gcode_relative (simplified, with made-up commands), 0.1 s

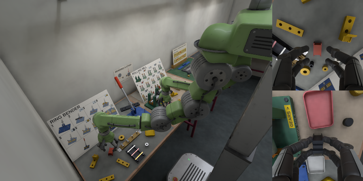R 414 -31 46, 0 0 -100, -100 3 0, 21, tips 19 -18 146, 18 19 146, -18 19 146, -18 -18 146. L 447 504 66, 0 0 -100, 76 65 0, 43, tips 18 29 147, 18 -29 147, -18 -29 147, -18 29 146. Base. Camera -61 698 841, 61 -55 -58, -71 -71 -7

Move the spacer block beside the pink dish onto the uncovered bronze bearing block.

T1 G91 G1 X1.2 Y-0.2 Z19.8 A-0.1 B0.1 C-1.0 S5.9
T2 G91 G1 X0.0 Y0.0 Z0.0 A0.0 B0.0 C0.0 S43.3
